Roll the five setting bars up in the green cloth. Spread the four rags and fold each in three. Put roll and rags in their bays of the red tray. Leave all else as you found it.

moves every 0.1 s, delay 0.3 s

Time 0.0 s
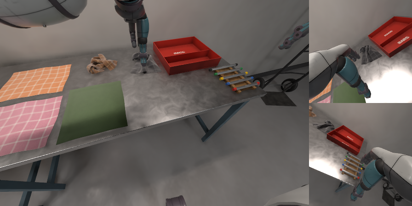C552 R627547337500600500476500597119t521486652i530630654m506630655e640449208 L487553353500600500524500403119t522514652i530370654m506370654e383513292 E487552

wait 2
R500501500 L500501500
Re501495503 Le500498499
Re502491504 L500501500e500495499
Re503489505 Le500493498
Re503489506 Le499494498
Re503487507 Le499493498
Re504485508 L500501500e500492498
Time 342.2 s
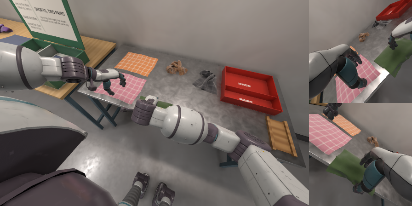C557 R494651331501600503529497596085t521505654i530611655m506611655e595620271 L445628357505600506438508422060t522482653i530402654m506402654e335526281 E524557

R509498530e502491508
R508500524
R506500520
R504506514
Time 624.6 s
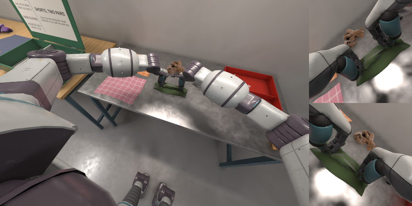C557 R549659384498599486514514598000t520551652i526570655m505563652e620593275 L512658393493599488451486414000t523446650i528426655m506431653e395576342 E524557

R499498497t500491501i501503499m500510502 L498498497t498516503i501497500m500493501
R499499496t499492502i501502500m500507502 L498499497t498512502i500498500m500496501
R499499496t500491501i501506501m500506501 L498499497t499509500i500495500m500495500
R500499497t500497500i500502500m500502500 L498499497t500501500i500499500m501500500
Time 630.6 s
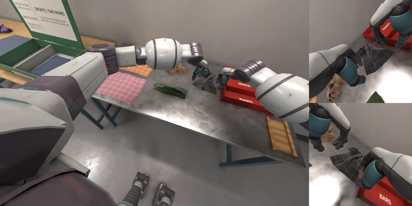C557 R612642378500600501527499596038t521529653i530587654m506587654e648581244 L577642398500600501431501427038t521471653i530413654m506413654e445578355 E524557

L500500500
R500501500t500499500i500501500 L501501500t501501500
R501506502500501500500 L503506502500501500500
R502512504500502500500 L505512504500502500500
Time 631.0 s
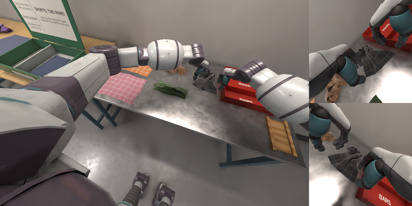C557 R614643379500600502527498596038t521529653i530587654m506587654e648581244 L579643399501600501431502428038t521471653i530413654m506413654e447579355 E524557

R502518506500503500500e495506506 L507518505500504500500
R503521508500503500500e494507507 L509521507500505500500
R503523508500503500500e493509507 L510523507500504500500
R503525507500503500500e492511506 L509524506500504499500
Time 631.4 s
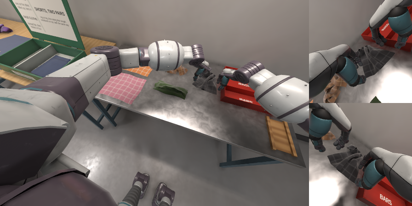C557 R614644379501600502528498596039t521528653i530588654m506587654e647582245 L579644400501600501430502429038t521471653i530413654m506413654e448580354 E524557

R502522506501502500500 L507522505500503499500
R501518504 L505517504501502499500
R500514501500501499500 L503513501501501500500e505503498
R499512500 L500512500500501500500e503502499
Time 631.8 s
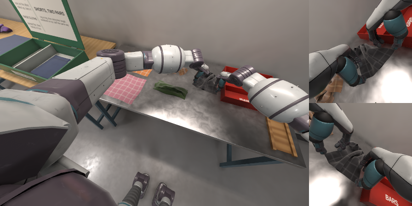C557 R615655382500600501532499595039t521528653i530588654m506587654e644586247 L583654402501600501425501434039t522471653i530413654m506413654e453583353 E524557

R500510500 L500510500
R501509500 L499510501
R500507500 L500507500
R500505500 L500504500
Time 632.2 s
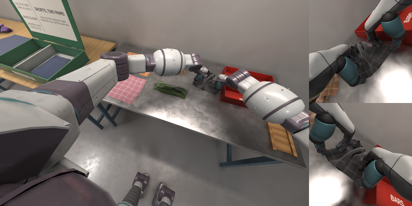C557 R615661384501600501534498594039t521528653i530588654m506587654e642589249 L585661403501600501424502435039t522471653i530413654m506413654e456585352 E524557

L500505499
Rt501500500 Lm500499500
hold
hold
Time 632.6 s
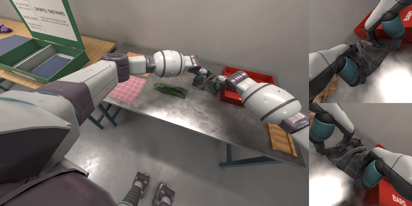C557 R616663384501600502534498594039t521528653i530588654m506587654e641590249 L585663404501600501424502436039t521472653i530413654m506413654e457586352 E524557

R500504500 L500504500
R500503499t501505500i500497500m500498500 L500503500t501493499i500505499m500502500
R500503499501500500500t502514497i500491498m500495498 Lt502482496i500512497m500506498
Rt503525493i500484496m500491497 L500503500t503471492i499519495m500510497
Rt503529491i500482495m501490497 Lt503474492i499516496m500510498
Rt501514496i500491498m500494499 Lt501488496i500508498
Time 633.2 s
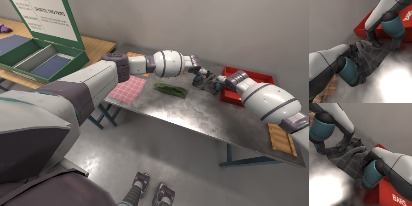C557 R616663384501600501534499594038t521529653i530588654m506587654e641590249 L585663404501600501424501436037t521470653i530413654m506412654e457586352 E524557

Rt500498502i500500501m500499501 Lt500500501i500501501m500502501
Rt499490505i500504502m500501502 Lt499504502i500499501
Rt499490504i500505502 Lt499506502i500499501m500499501
R500501499t499489503i500506502m500503501 L499501499t499510504i500495502m500497502
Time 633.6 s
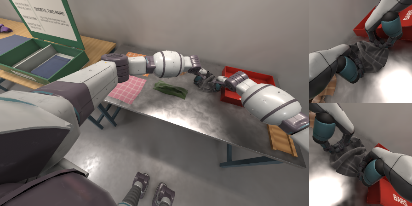C557 R615664383501600502534498594000t523554646i530572651m506577651e641590248 L585664403501600501424502436002t523448647i529428651m506423652e456587351 E524557

Rt499488503i500507502m500504501 Lt499514504i500491502m500495502
Rt499489503i500506502m500505502 Lt499513503i500491502m500494502
Rt499490502i500505501m500503501 Lt499512502m500495501
Rt500491502 Lt499510502
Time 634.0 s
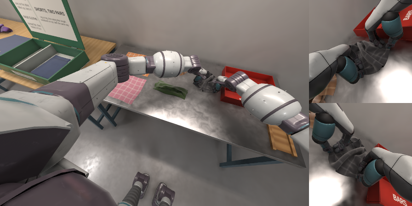C557 R615664383501600502534498594012t522545651i530576653m506578653e641590248 L584663403501600501424502436008t522453650i529427652m506423653e456587351 E524557

Rt500493502i500499500m500499500 Lt500507502i500501501m500500501
R500503499 Lt500502501i501500500m500499500
Rt500501500 L499504500t501494499i500503499m500502499
Rt500507499i500496499m500498499 Lt501488498i500506498m500504499
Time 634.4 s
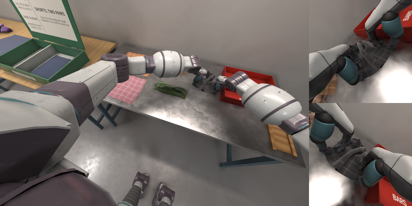C557 R616663383501600502534498594025t521537652i530583655m506582654e641590248 L585663403501600501424502436027t521464653i529418654m506417654e456586352 E524557

Rt500499500i500499500m500499500 Lm500504499
Rt500500501i500499500m500498500 Lt501489497i500506498m500504499
Rt500502500i500499500 Lt501488496i500508498m500505499
R500504500t501508498i500495499m500498499 L499502501t501493498i500505499m500503499
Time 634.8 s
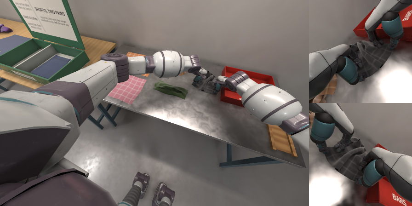C557 R615663383500600502534498594024t521537653i530580655m506581654e642590248 L584663403501600501424501436022t521461652i530421654m506419654e456586352 E524557

R500504499t501512497i500493498m500497499 Lt500498500i500501500m500501500
Rt501508498i500496499 Lt500503502i500498501m500499501
Rt500501500i500499500m500499500 Lt499505502i500497501
Rt499497501i500502501 Lt499506502
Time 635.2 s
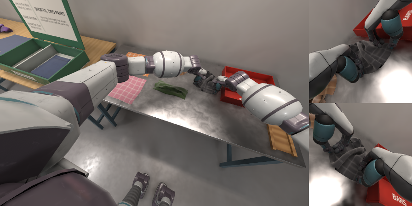C557 R615663383500600502534498594021t521537653i530579654m506579654e642590248 L584663403501600501424502436003t522449649i530428652m506424653e456587351 E524557

Rt499498501i500501501 Li500498501m500499501
Rt500501500i500498500m500499500 Lt500505502
Rt500503499i500496499m500498500 L500502499t500507502i500497501m500499501
R500503499t501509497i500493498m500496499 L499502499t500505502i500497501m500498501
